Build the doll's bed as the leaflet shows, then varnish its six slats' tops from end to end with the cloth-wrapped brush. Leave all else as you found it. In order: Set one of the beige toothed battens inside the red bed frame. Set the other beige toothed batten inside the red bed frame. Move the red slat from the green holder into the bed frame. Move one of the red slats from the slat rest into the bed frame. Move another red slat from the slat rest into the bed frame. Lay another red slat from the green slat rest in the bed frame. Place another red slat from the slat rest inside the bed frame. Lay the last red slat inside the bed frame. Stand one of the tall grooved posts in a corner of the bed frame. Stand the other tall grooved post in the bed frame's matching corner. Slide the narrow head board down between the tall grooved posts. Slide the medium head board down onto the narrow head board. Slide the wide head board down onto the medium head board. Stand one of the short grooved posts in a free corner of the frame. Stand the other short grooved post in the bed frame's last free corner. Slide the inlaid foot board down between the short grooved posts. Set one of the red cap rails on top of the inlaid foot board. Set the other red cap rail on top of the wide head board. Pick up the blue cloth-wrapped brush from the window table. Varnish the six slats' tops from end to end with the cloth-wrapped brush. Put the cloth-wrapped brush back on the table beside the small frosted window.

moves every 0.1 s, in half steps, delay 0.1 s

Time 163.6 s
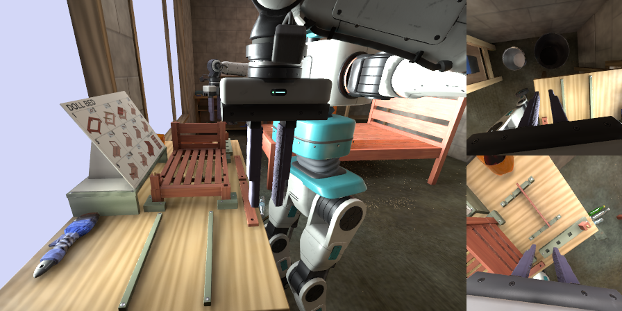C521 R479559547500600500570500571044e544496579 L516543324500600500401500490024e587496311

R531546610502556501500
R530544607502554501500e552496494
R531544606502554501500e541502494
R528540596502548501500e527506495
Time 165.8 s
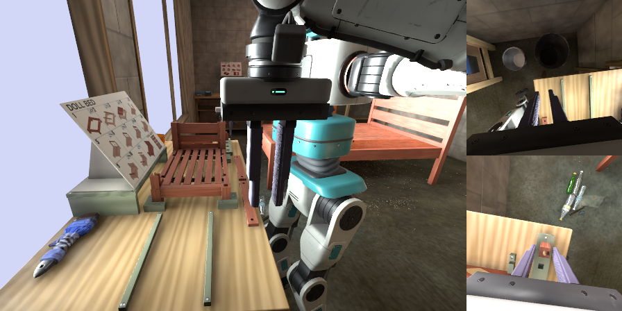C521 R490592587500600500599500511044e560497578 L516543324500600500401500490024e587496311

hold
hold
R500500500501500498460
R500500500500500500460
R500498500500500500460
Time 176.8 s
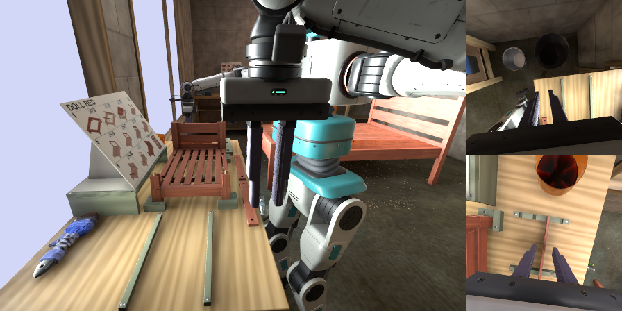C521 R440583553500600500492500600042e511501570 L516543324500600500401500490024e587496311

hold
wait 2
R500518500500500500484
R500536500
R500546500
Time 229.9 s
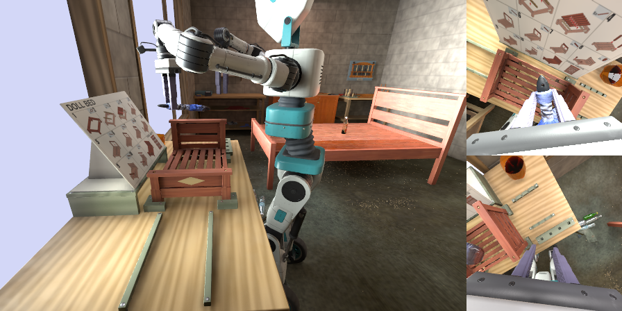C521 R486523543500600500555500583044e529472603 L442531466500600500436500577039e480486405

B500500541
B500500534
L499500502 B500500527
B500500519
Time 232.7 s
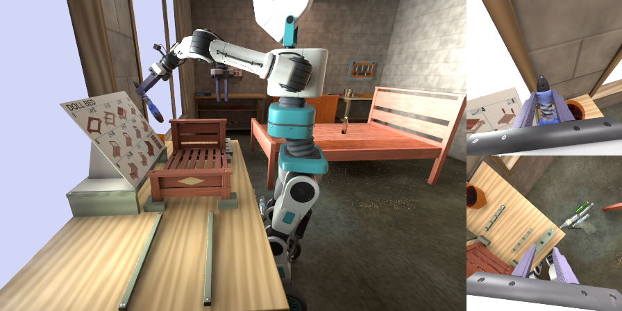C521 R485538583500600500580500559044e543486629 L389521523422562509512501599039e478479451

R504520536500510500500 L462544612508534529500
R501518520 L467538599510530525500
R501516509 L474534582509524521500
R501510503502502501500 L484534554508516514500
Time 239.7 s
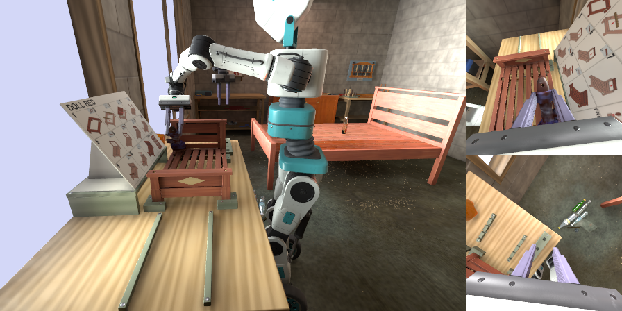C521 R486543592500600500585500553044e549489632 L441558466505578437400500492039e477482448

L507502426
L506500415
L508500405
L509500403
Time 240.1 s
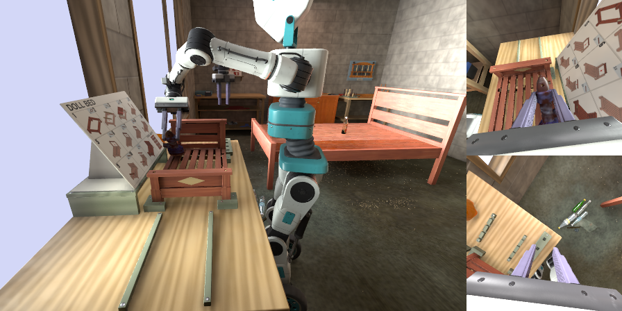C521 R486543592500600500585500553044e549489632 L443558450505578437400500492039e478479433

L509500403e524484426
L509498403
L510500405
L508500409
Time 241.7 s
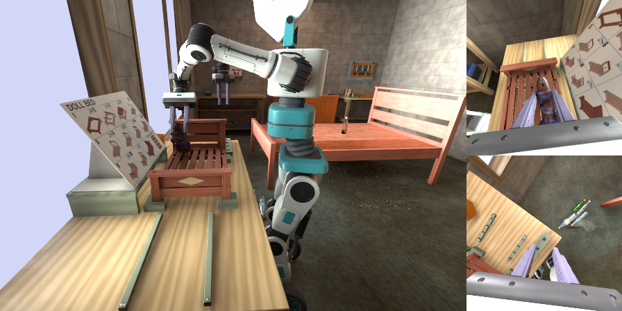C521 R486543591500600500585500553044e549489632 L449554460506576435400501492039e478477441

L503516544
L500516511
L501512485
L503508465
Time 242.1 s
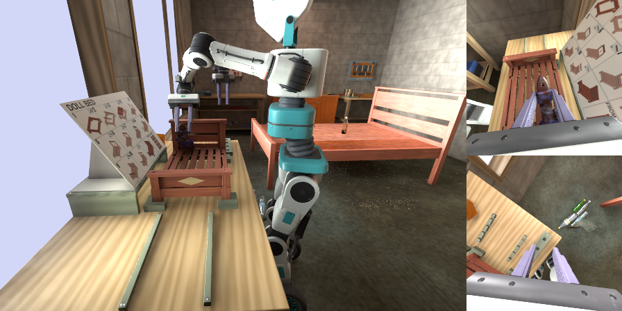C521 R486543591500600500585500553044e549489632 L450557470506576435400500492039e478481450

L503502452
L504500438
L507502426
L507500413e510484427
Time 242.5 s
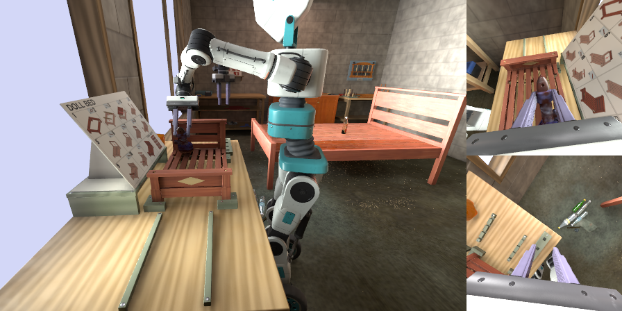C521 R486543591500600500585500553044e549489632 L451557462505576436400500492039e478479441

L508500405e516482423
L509500401
L509500401
L509500403
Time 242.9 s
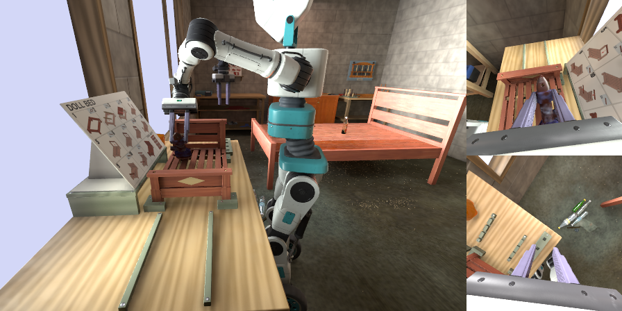C521 R486543591500600500585500553044e549489632 L452558443505576436400500492039e481476423

L509500403
L507500407
L508496417
L505484442
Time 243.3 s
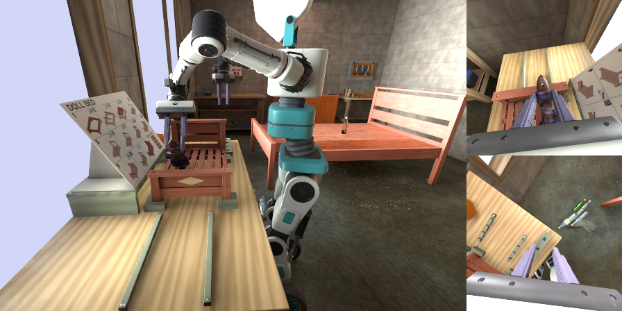C521 R486543591500600500585500553044e549489632 L454558419505577436400500492039e488476405

L501474468e521484478
L500480487
hold
L500498500
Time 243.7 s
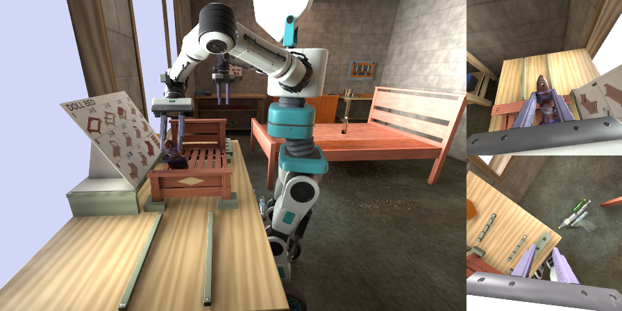C521 R486543591500600500585500553044e549489632 L455554410505576436400500492039e493474399

hold
hold
hold
L501500526
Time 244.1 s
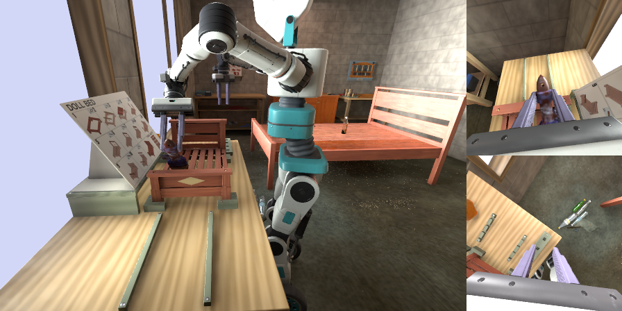C521 R486543591500600500585500553044e549489632 L455554410506576435400500492039e493474399

L503500555
L505498583
L508500603500500500500
L509500619
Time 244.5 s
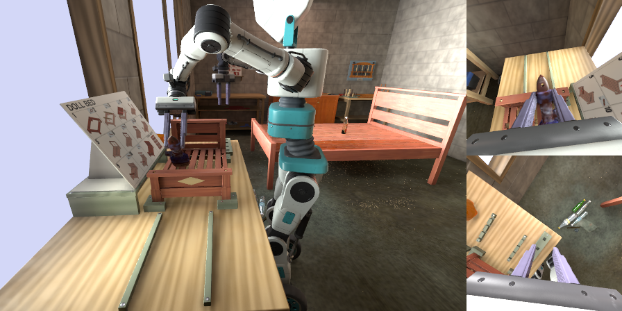C521 R486543591500600500585500553044e549489632 L456554421506576435400500492039e489473406

L508500627
L509500629500500500500e469502610
L508500627e477506611
L507500614e486510599
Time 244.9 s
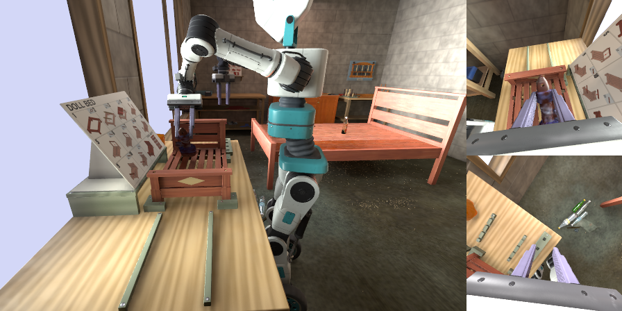C521 R486543591500600500585500553044e549489632 L457554448506575434400500492039e480474429

L507502595
L504510568
L502518539
L500516511
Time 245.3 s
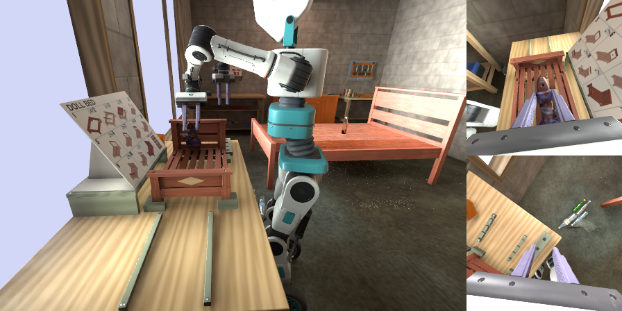C521 R486543591500600500585500553044e549489632 L459555469506575434400500492039e478477447

L500512487
L502508467
L504502450
L505500436
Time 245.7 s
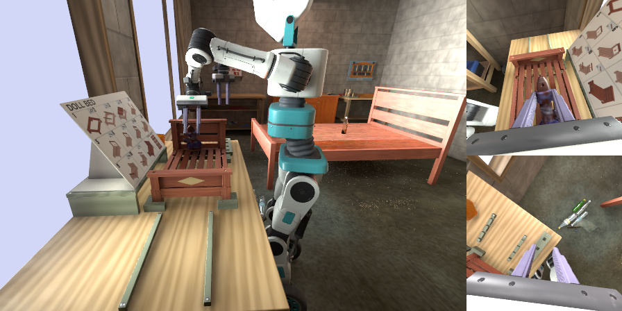C521 R486543591500600500585500553044e549489632 L459558468505576435400500492039e478478446

L505500423
L507500413
L507500407
L509500403e523488421
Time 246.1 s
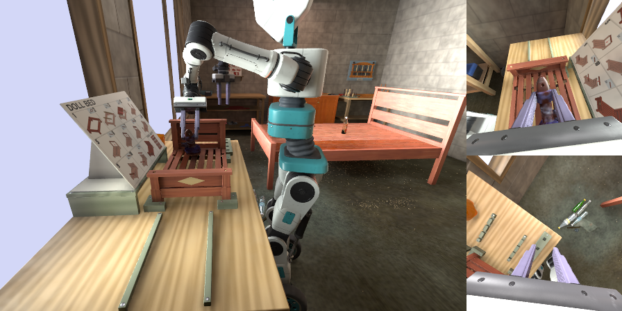C521 R486543591500600500585500553044e549489632 L460558452505576435400500492039e479476431

L509500401e528490419
L509500403e532494420
L509500403
L509500407
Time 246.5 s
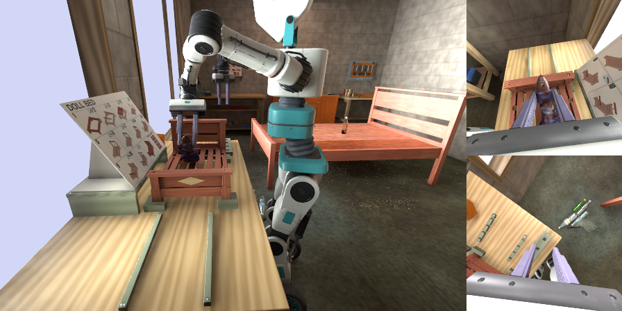C521 R486543591500600500585500553044e549489632 L462558433505576435400500492039e486474412

L508496417
L505484442
L502474467
L500480487
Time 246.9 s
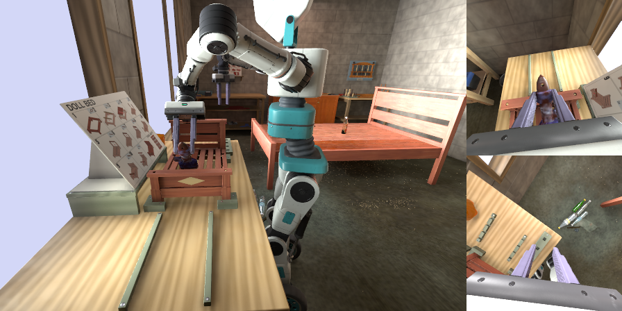C521 R486543591500600500585500553044e549489632 L464557413505576435400500492039e494474397

L501492498
hold
hold
hold
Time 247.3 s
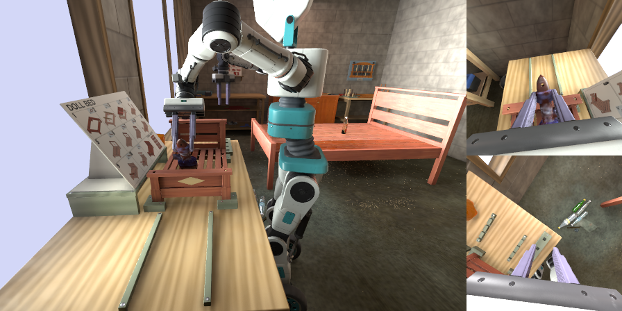C521 R486543591500600500585500553044e549489632 L464554411505575435400500492039e496474396

L490480509498504499500
L476458519497510501500
L454446536496520500500
L436442551494528500500e479464556
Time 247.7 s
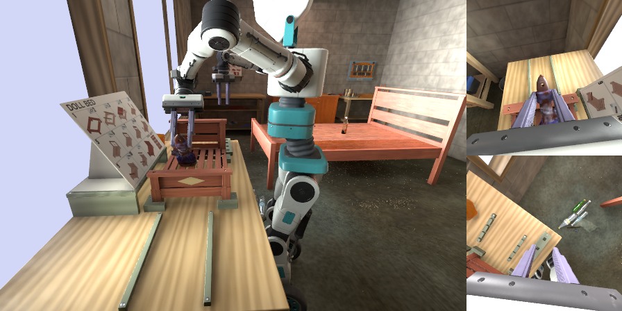C521 R486543591500600500585500553044e549489632 L462551412504575434400500494039e495472398

L421438562491534501500
L416434571490540503500
L415438579490542503500
L415444585490544505500
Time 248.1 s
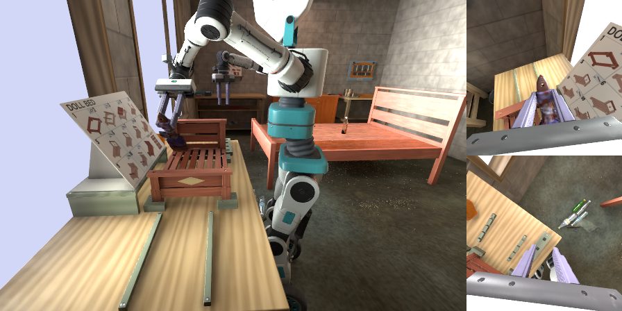C521 R486543591500600500585500553044e549489632 L445536426486571431402500520039e490465411

L418454593490546505500
L421464603491548507500
L427474609491548507500
L429482614491550507500e492494566
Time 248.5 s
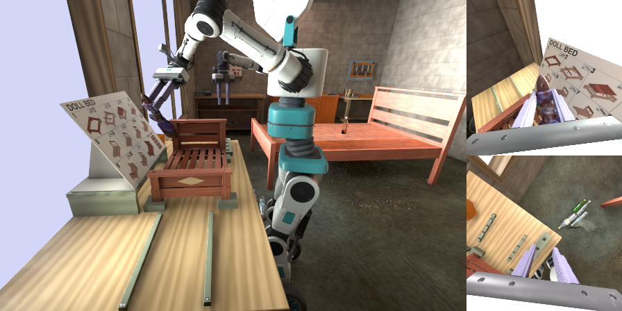C521 R486543591500600500585500553044e549489632 L427526447461564434414500552039e487461427

L434490618492550510500e494498562
L437496622494550511500e494504555
L439500622494550511500
L440498625494550511500
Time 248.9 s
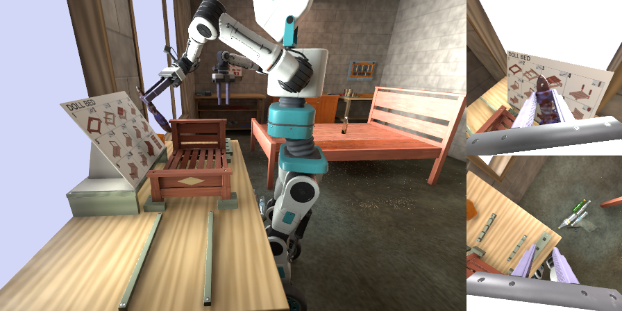C521 R486543591500600500585500553044e549489632 L415523469438558447435500576039e485461441

L442498626496550511500
L442498626498550512500
L442498626500552513500
L444498626500552513500
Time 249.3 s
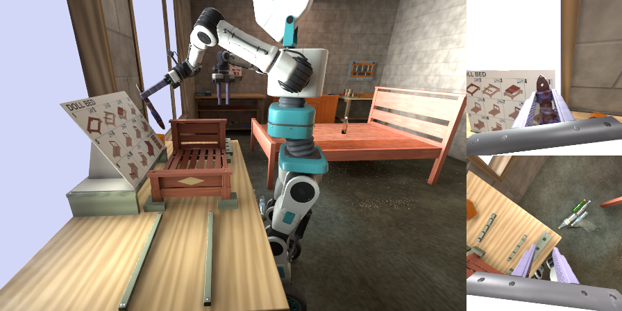C521 R486543591500600500585500553044e549489632 L400522500417549475471501596039e484465451

L446498627500550511500
L447498630502550511500
L448498628504550512500
L451504625504550512500
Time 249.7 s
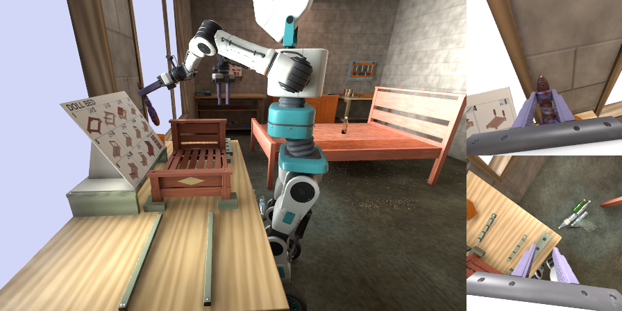C521 R486543591500600500585500553044e549489632 L390522525410543503503500600039e482472459

L457522610504544512500
L464544591503536510500
L478570552502522505500
L494588517
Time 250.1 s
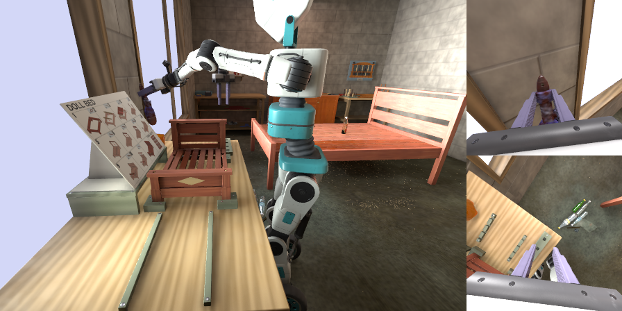C521 R486543591500600500585500553044e549489632 L380525550413535534536500593039e481486469

L498590499
L499584497
L501576498
L501568498
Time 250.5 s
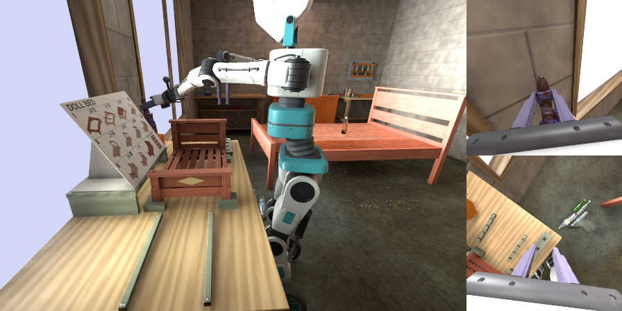C521 R486543591500600500585500553044e549489632 L378545555415533540543500591039e481499473

L501552498
L501536498
L501520498
hold
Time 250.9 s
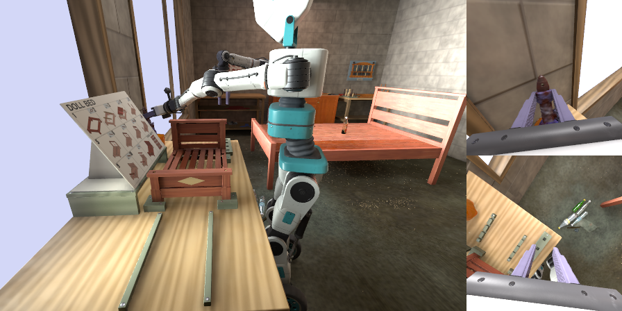C521 R486543591500600500585500553044e549489632 L378556555415533540542500591039e483508475

hold
hold
L500476500
L500452500
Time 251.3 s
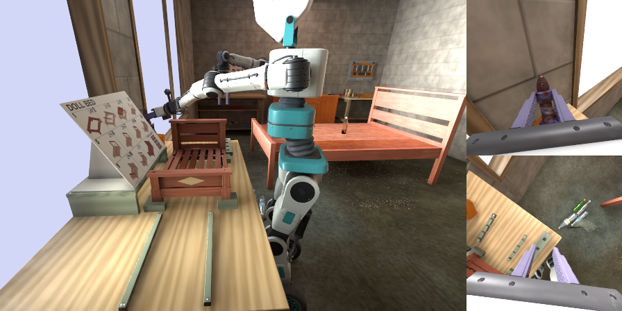C521 R486543591500600500585500553044e549489632 L378558555415533540542500591039e483509475

L500438500
L501434498
L502428494500498500500
L509426486499494497500
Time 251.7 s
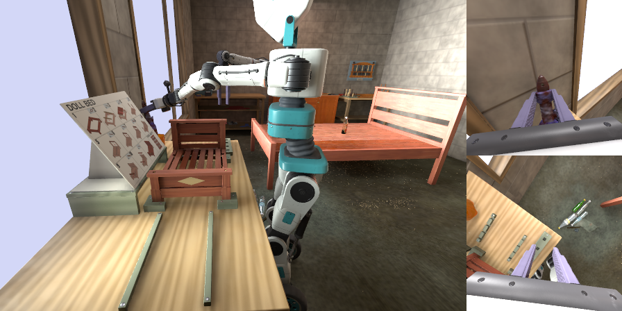C521 R486543591500600500585500553044e549489632 L378545555415533540542500591039e481500472

L527428463498480495500e500418477
L547432437498464493500
L564440415498452489500
L570444405497446486500
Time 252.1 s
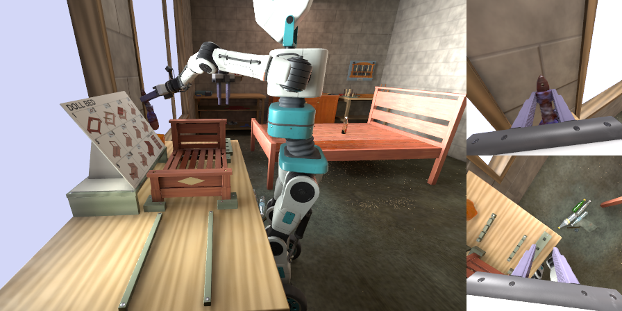C521 R486543591500600500585500553044e549489632 L384530547411536527529500596039e481483467

L573446401499446487500
L578446401500444487500
L580446400501442485500
L582448401503442486500
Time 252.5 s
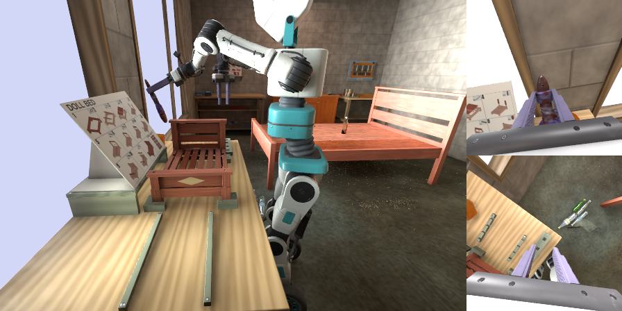C521 R486543591500600500585500553044e549489632 L400517526411545491490499599039e485468463

L584456401505442487500
L587462400505440487500
L590470397507440488500e522460491
L592476398509438488500e537444493
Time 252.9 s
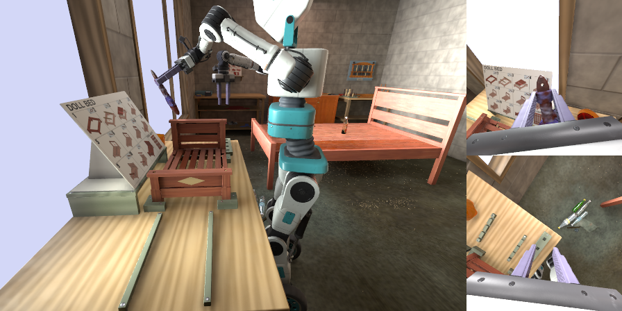C521 R486543591500600500585500553044e549489632 L419507504428555458450500586039e489459461

L596484397511436489500e541442488
L597492400510436491500e534452477
L597500400512436492500e525462462
L596506404514438492500e514474445
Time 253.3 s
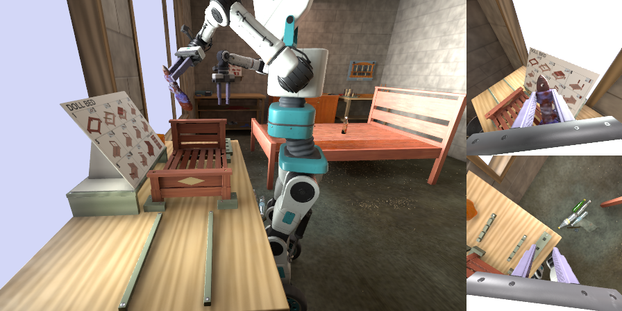C521 R486543591500600500585500553044e549489632 L439504482457563436417500556039e497447457

L594516409515440495500e506484432
L588528413514442497500e502492426
L578548424511448498500e498500431
L564568438509456499500
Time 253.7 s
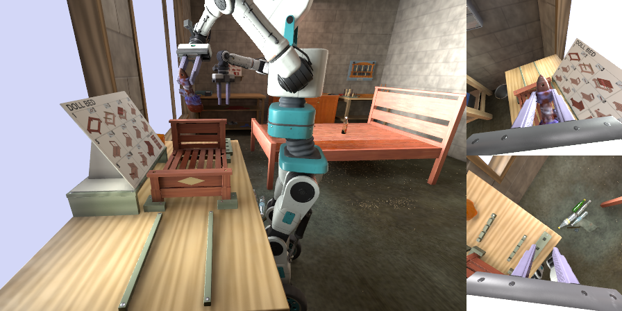C521 R486543591500600500585500553044e549489632 L459507462489571431401499515039e499443443

L542586462507470498500
L522596482504484500500
L507600494
L500600504
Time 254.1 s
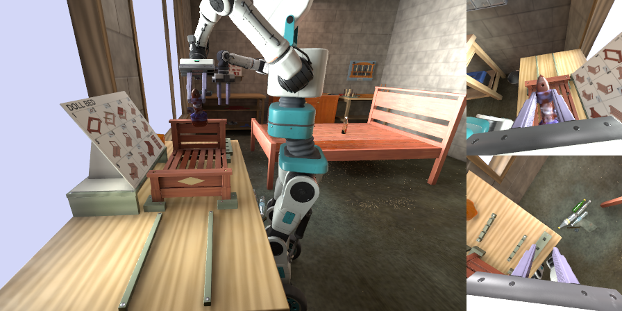C521 R486543591500600500585500553044e549489632 L469522453505575434400500493039e495447434

L498592527
L496580550
L492564566
L493550570
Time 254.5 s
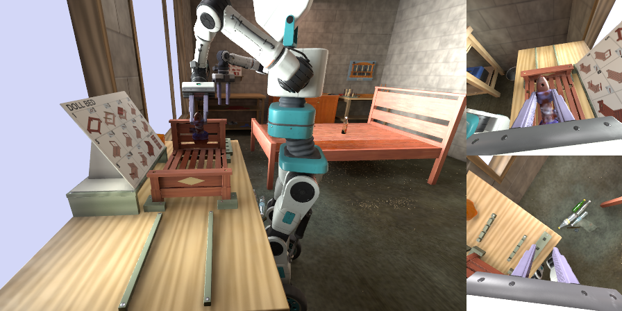C521 R486543591500600500585500553044e549489632 L469545458506574433400500491039e487457442

L495536558
L497524542
L499512521
L500504506
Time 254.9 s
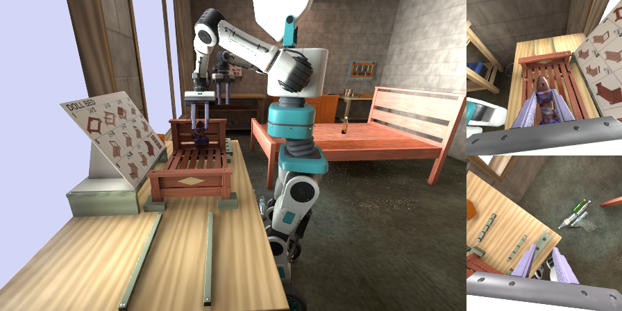C521 R486543591500600500585500553044e549489632 L468553470505575434400500492039e484464454

hold
hold
L499508504
L500516506
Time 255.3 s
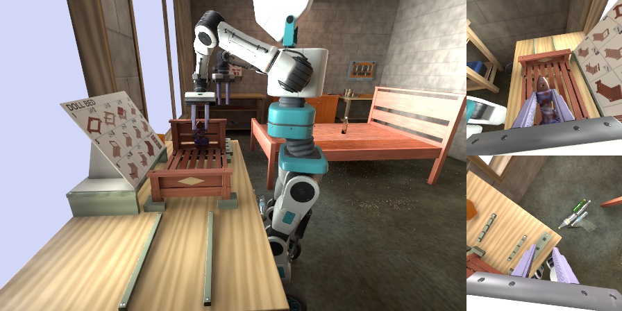C521 R486543591500600500585500553044e549489632 L468554471505575434400500492039e484465454

L501516496
L502512484
L503508465
L504504450
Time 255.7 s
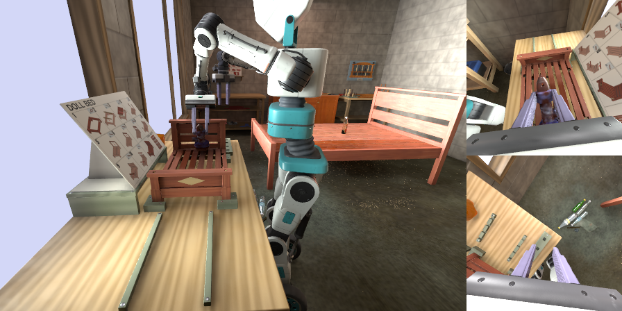C521 R486543591500600500585500553044e549489632 L468557471505575434400499492039e483466454

L505502436
L507500426e501494434
L509500414e501502417
L508500405e507502408
